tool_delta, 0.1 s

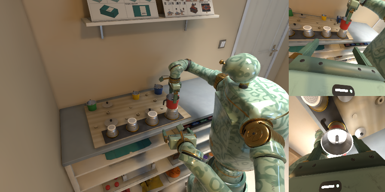R 193 599 935, 0 100 0, -13 0 99, 93. L 156 569 581, -6 32 95, 100 -3 8, 110. Base. Camera 1637, 0 53 85, 100 0 0

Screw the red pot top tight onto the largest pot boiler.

R502500503500499500490 L495513550499500501500 B500500500
